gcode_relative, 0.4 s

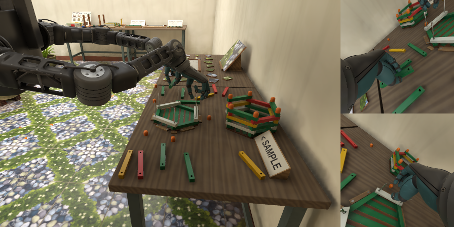R 726 -88 907, 2 -2 -100, 96 -28 2, 27, tips 15 26 124, 24 68 126, 6 68 126, -10 40 66. L 667 203 868, 0 0 -100, -92 39 0, 11, tips 15 -33 124, 24 -59 126, 6 -60 125, -10 -40 59. Base. Camera 482 -897 1280, 13 87 -48, 99 -16 -1

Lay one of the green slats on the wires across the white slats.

T1 G91 G1 X-31.4 Y-43.5 Z31.8 A0.2 B0.4 C1.4 S27.2
T2 G91 G1 X-33.9 Y-77.6 Z40.1 A0.2 B0.1 C2.5 S0.0
T2 M100 (ring) 0.0 -0.9 -1.6
